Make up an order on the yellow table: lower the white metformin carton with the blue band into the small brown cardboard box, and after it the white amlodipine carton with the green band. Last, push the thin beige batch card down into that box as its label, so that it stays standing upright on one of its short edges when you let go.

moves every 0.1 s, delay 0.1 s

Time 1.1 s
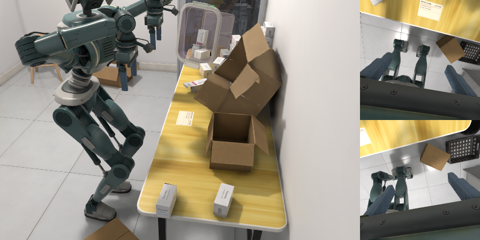C534 R457633509499600500485500401110e387594487 L477627591500600500486500401110e482591663

hold
R500502500 L500502500
R500508500e500508500 L500508500e500508500
R500517500e500517500 L500517500e500517500
R500524500e500523500 L500524500e500523500
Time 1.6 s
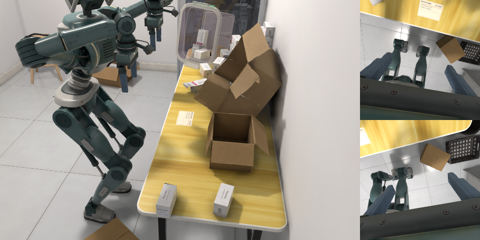C534 R457637509499600500485500401110e387598487 L477631591500600500486500401110e483595663

R500527500e500525499 L500527500e501525501
R500526500e500525499 L500526500e501524501
R500523500e500523499 L500523500e500523500
R500520500e500521500 L500520500e500521500
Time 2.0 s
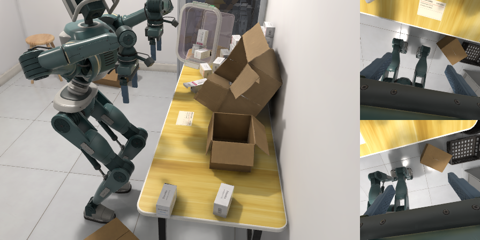C534 R457648509499600500485500401110e387608486 L477642591500600500486500401110e483605664

R500519500e500520500 L500520500e500520500
R500519500e500520500 L500520500e500520500
R500517500e500518501 L500516500e499519500
R500509500e500511502 L500508500e498512499
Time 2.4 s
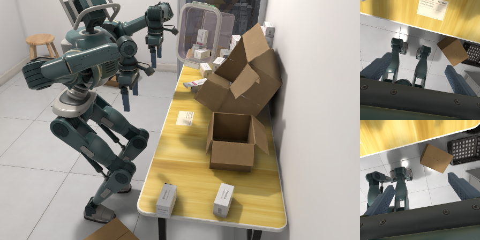C534 R457656509499600500485500401110e387617486 L477650591500600500486500401110e483614664

hold
hold
hold
hold
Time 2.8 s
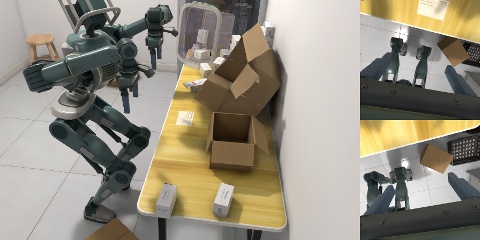C534 R457656509499600500485500401110e387617487 L477650591500600500486500401110e482614663

R502502494501505498500
R505502487502511497497
R507503482502515496500
R508505480502517495497
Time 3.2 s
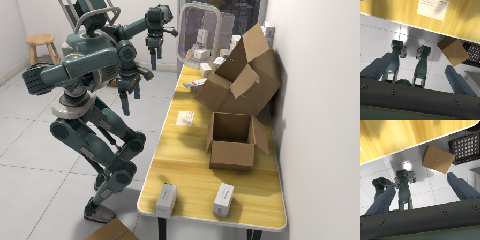C534 R459657504503600502473503404107e386621485 L477650591500600500486500401110e482614663

R508506478502518495500
R507508478503518495500
R507510478503517496500
R507512478503518497495
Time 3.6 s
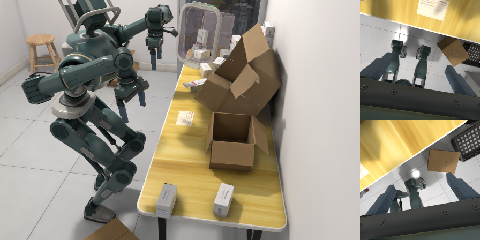C534 R462660495511599504449509414105e385629483 L477650591500600500486500401110e482615663

R507514478503518498500
R507516479503518498500e497515497
R507518479503518498500e495504500
R507519478503518499495e495498501
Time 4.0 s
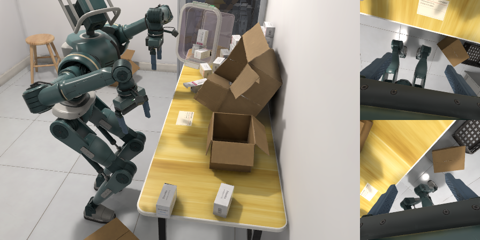C534 R465667486516599505429515432100e384634482 L477650591500600500486500401110e482615663

R508521478502518500500
R509525479502519500497
R511527480502519501500
R512527479502518502496
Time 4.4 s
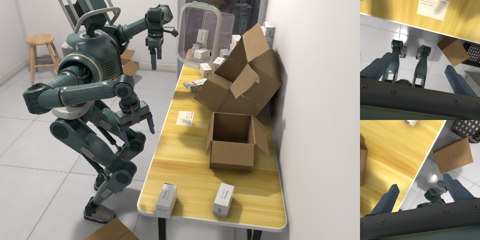C534 R468677477517599504413517454092e385636481 L477650591500600500486500401110e482615663

R514528479501517503500e515488501
R515528479500517503497e519475504
R518526479498518504500e528472506
R520524478497517505496
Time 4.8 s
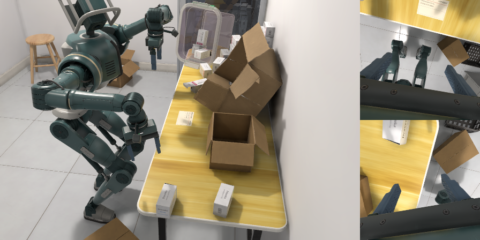C534 R474689468512599501403512479085e394629482 L477650591500600500486500401110e482615663

R522521477495516505500
R523516476493516505496
R523509475490515504500
R522503474489514504497
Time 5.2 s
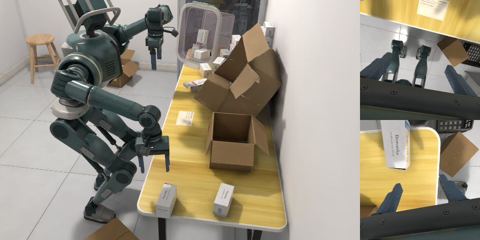C534 R483696458503599490400503501077e413622487 L477650591500600500486500401110e482615663

R521496473488513503500
R519492474487513503500
R516489478488510502500
R512489483490507501500
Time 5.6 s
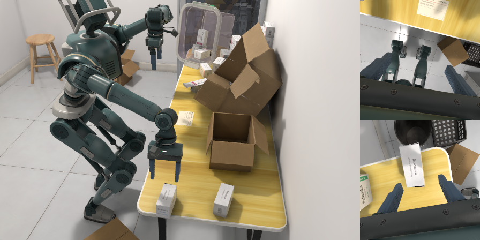C534 R491694447494596474402499519074e428621493 L477650591500600500486500401110e482615663

R506493490494504501500
hold
hold
hold
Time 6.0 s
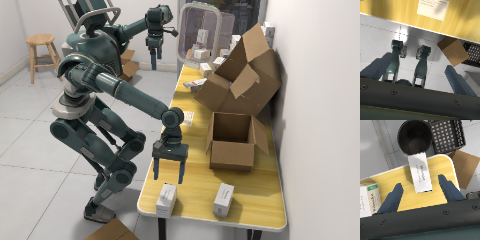C534 R493692444492595469403499523074e432621494 L477650591500600500486500401110e482615663

R500506498500500500497
R499513496
R498521495500500500497
R498526494
R498527494500500500497
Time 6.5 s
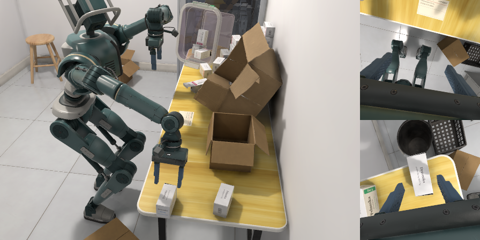C534 R492699443492595469403499523068e433625493 L477650591500600500486500401110e482615663

R498526493
R498520494
R498514496
R499507498
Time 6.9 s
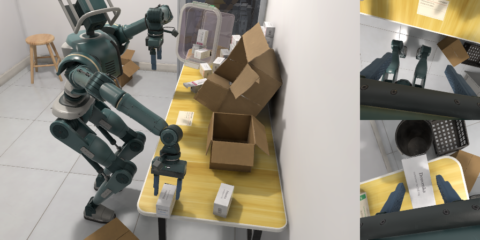C534 R491709440492595469403499523065e435630493 L477650591500600500486500401110e482615663

hold
R500500500501500499497
hold
R500500500500500500500
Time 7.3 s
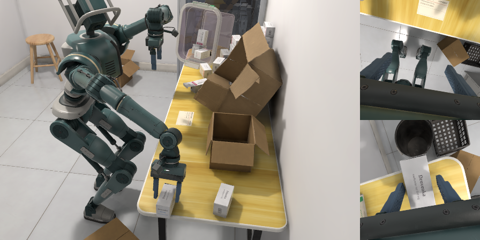C534 R491710440493595470403500523062e434630492 L477650591500600500486500401110e482615663

R501500500500500500497
hold
R500500500500500500497
hold
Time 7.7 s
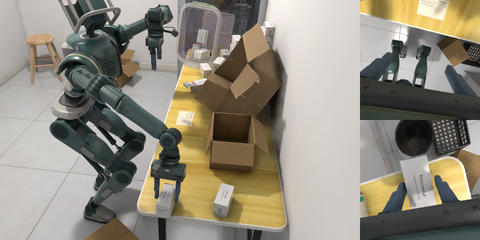C534 R491710440493595470403500523056e434630492 L477650591500600500486500401110e482615663

R500500500500500500497
hold
R500500500500500500497
hold
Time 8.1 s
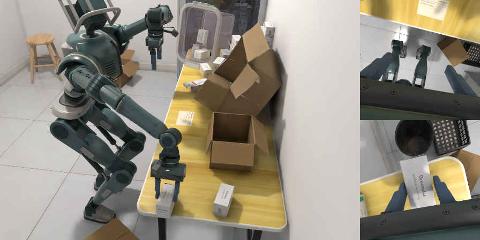C534 R491710440493595470403500523050e434630492 L477650591500600500486500401110e482615663

R500500500500500500497
hold
R500500500500500500497
hold
hold
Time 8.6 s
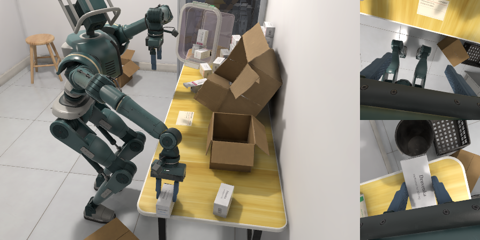C534 R491710440493595470403500523046e434630492 L477650591500600500486500401110e482615663

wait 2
Re497503497
Re495507494
R499498500
R499490500
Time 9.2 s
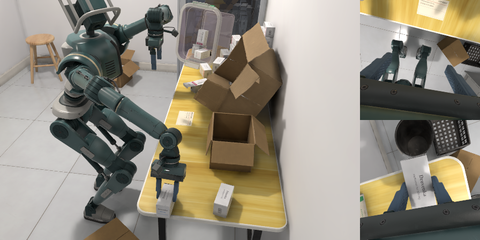C534 R491710440493595470403500523046e433632491 L477650591500600500486500401110e482614663

R496480501500499500500
R486469503500495501500e474483492
R474463504499491501500
R465462506499488500500
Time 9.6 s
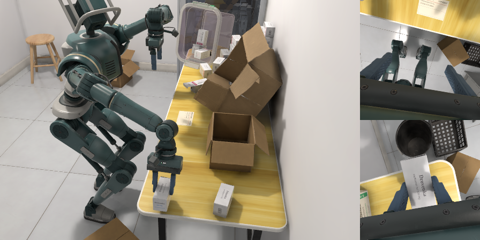C534 R485698441495595468401500516046e422625488 L477650591500600500486500401110e482614663

R461465507500487501500
R463470507500487501500
R466473507500488501500
R471479507500490501500
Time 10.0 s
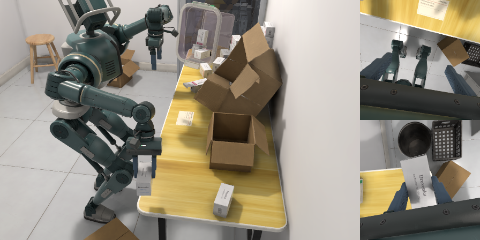C534 R470684444501594467400500497046e398625483 L477650591500600500486500401110e482615663

R476486507500492502500e470522494
R481492506500493502500e477525495
R482494506500493501500e478517498
R483494507500492501500e480500502
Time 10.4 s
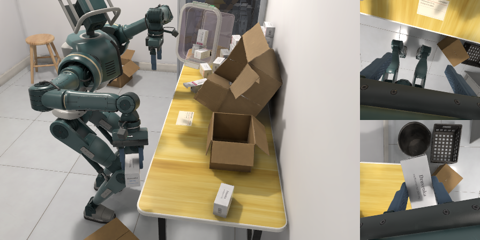C534 R462679447504594467401499485046e387634482 L477650591500600500486500401110e482615663

R482501511500490501500e476481508
R479514516499488501500e471472513
R478527521499486501500
R484538525500486501500
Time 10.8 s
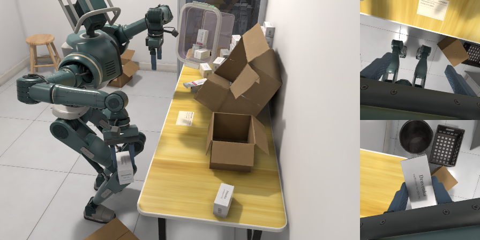C534 R454684454509594467405498468046e376625486 L477650591500600500486500401110e482615663

R496539528500485501500
R512529532500483501500
R527512532500483501500
R539493528500486501500
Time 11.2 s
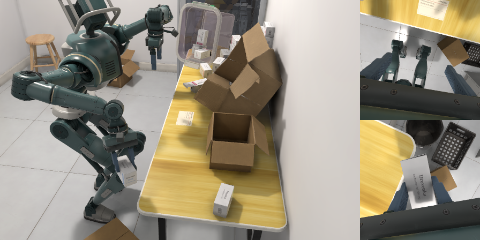C534 R458696466515594470415496447046e376627485 L477650591500600500486500401110e482615663

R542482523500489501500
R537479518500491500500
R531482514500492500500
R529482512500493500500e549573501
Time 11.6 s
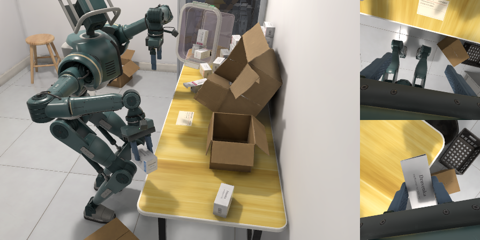C534 R473688474519594472424496435046e390651480 L477650591500600500486500401110e482615663

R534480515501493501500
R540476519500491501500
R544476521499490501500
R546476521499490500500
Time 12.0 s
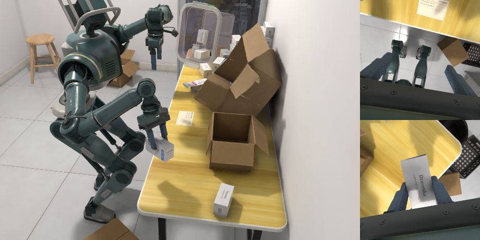C534 R489679481521594475433495426046e416667484 L477650591500600500486500401110e482614663

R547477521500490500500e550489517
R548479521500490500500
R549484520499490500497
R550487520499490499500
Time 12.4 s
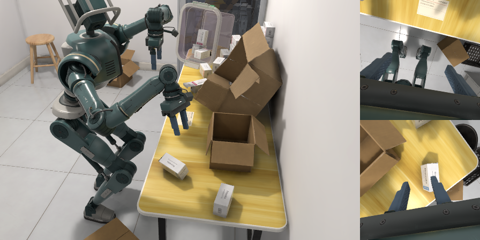C534 R510670489523595478444494417041e437662492 L477650591500600500486500401110e482614663

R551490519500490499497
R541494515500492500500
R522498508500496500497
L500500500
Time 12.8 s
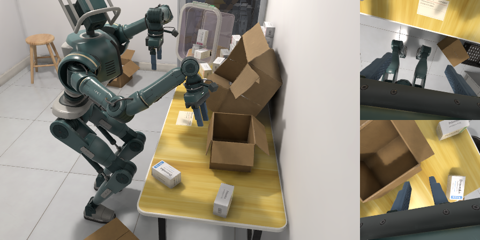C534 R526667495525595480454494412035e449655501 L477650591500600500486500401110e482614663

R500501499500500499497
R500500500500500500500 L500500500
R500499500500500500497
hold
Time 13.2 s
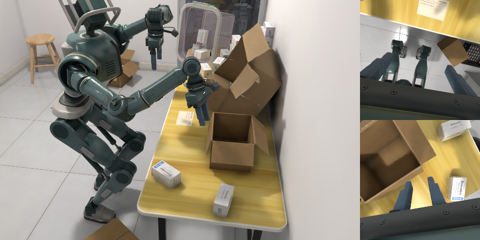C534 R526667495526595480454494412029e449655501 L477650591500600500486500401110e482614663

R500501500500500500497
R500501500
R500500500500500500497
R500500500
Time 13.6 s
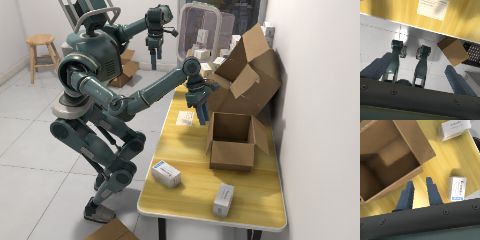C534 R526667495526595480454494412023e449655501 L477650591500600500486500401110e482614663

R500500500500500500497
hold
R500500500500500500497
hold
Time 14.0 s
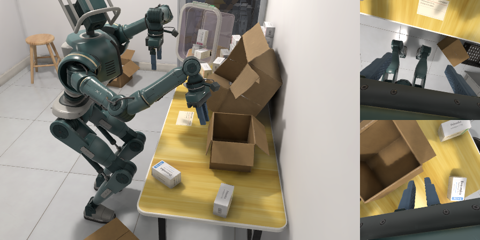C534 R526667495526595480454494412017e449655501 L477650591500600500486500401110e482614663

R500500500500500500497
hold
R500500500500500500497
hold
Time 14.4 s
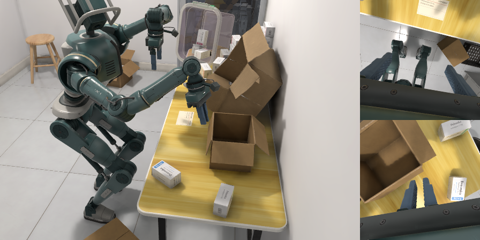C534 R526667495526595480454494412011e449655501 L477650591500600500486500401110e482614663

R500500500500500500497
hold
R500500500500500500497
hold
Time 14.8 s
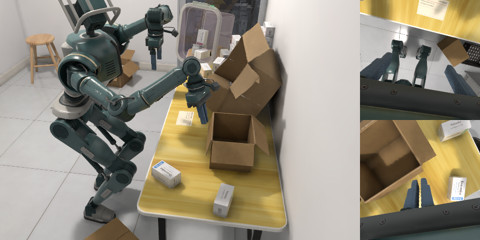C534 R526667495526595480454494412000e449655501 L477650591500600500486500401110e482614663

R499501499500500500508
R494504497500501500500
R487509493501503500517e484503486
R478515489501505499500e472501476
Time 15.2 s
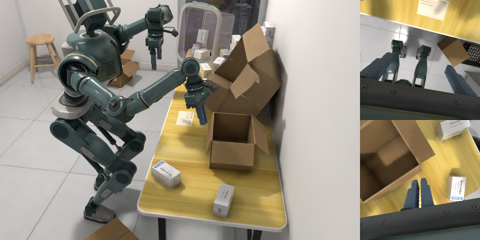C534 R524669494525595480452494412015e446656499 L477650591500600500486500401110e482615663

R471520486501506499519e463502472
R468523486501506499500e459503473
R468523486501506499519e461502477
R468523485502506499500
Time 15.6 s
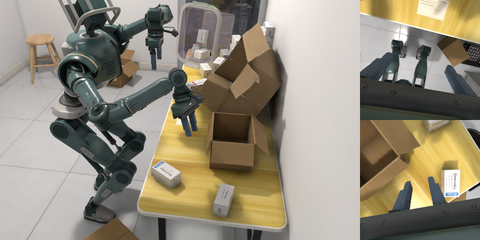C534 R511678488525594478444496417043e430657488 L477650591500600500486500401110e482615663

R468523485502506499519
R468522485501506499500
R468522485501506499518
R469522485501506499500
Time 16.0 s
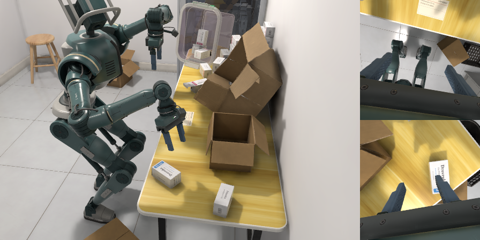C534 R497687482525594478437499422071e413658482 L477650591500600500486500401110e482615663

R470521486501506500510
R476517489501505500500
R484512492501503500500
R492506496501502500500
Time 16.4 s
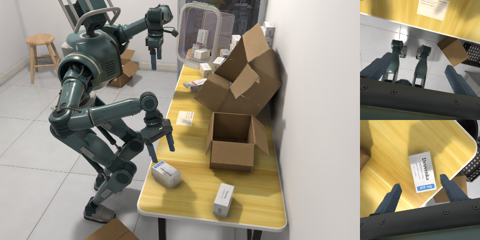C534 R487695478524594477432500427081e400655480 L477650591500600500486500401110e482615663

R497502499
R500500500500500500500
R500500500
R501501500500500500497
R502509498
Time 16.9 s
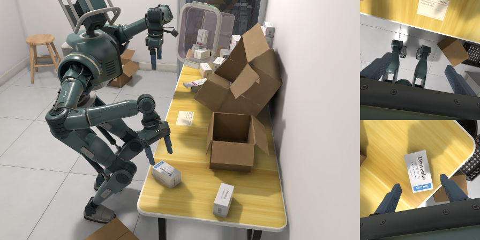C534 R486695477524594478431500427080e399655480 L477650591500600500486500401110e482615663

R505518496500500500497
R507526493
R508530492500499500500
R507527494
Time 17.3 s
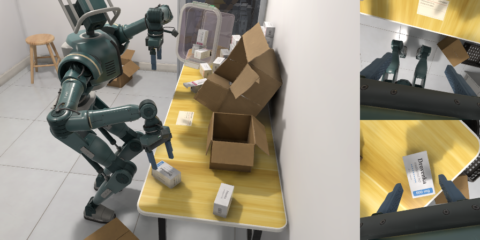C534 R488704475524595478431500427075e401657480 L477650591500600500486500401110e482615663

R506519496
R503510498
R501503499499500499497
hold
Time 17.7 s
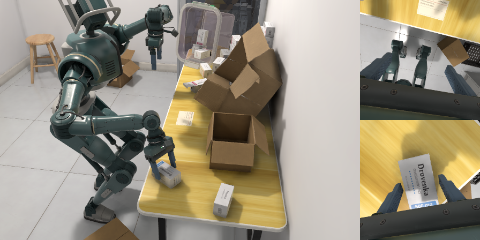C534 R490711474524594478432500427075e402659480 L477650591500600500486500401110e482614663

R499500500500500500500
R500500500500500500497
hold
R500499500500500500497
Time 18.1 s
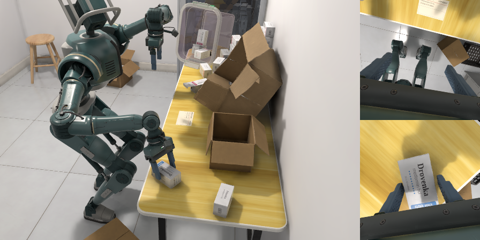C534 R490711474525594477432500427069e402659480 L477650591500600500486500401110e482615663

hold
R500500500500500500497
hold
R500500500500500500497
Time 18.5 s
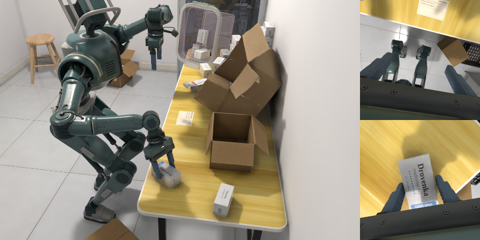C534 R490710474525594477432500427063e402659480 L477650591500600500486500401110e482615663

hold
R500500500500500500497
hold
R500500500500500500497
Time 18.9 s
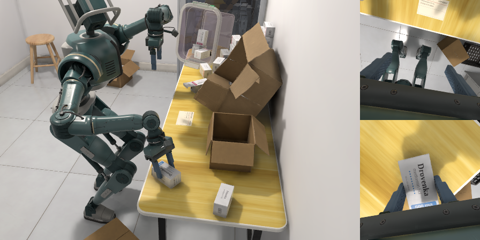C534 R490710474525594477432500427056e402659480 L477650591500600500486500401110e482615663

hold
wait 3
R500490500
R503479501
R511467505500498500500
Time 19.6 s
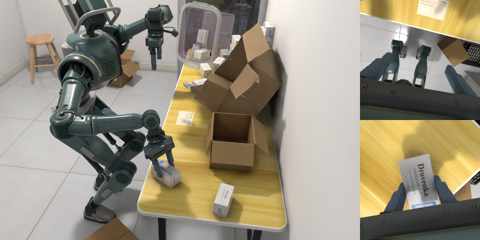C534 R491706474525594477432500427055e402658480 L477650591500600500486500401110e482615663

R519460510499497501500
R527456513499496501500
R532456515498495500500
R534457516498494500500
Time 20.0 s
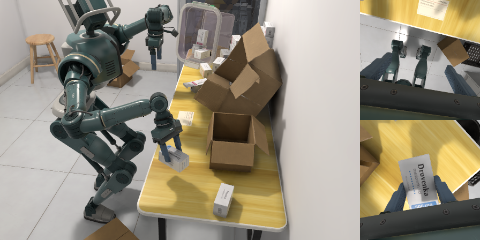C534 R501689479525594478436499423055e416660483 L477650591500600500486500401110e482614663

R535458517498494500500
R538462518498493501500
R541466519497492501500
R544473521497491500500
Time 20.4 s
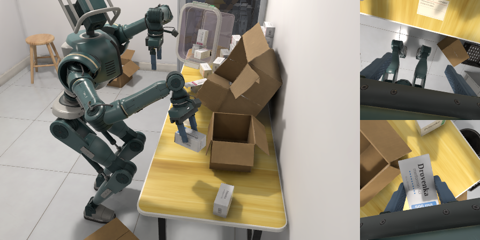C534 R517673486526594477445496417055e436655491 L477650591500600500486500401110e482614663

R546479523496490500500
R549487523496489500500
R551494524496488500500
R550501523496488500500
